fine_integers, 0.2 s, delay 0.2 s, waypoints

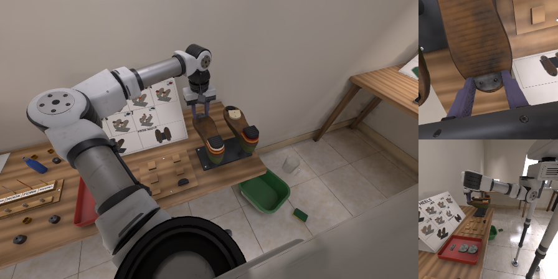R 731 -173 164, 0 1 -100, 0 100 1, 41. Base. Camera 242 -27 608, 60 -23 -76, -35 -94 0
73133,-17255,16394,73,31406,122,4113,0,0,0

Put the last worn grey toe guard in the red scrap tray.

73133,-17254,17094,2,31413,-1,3050,-1,2,-2
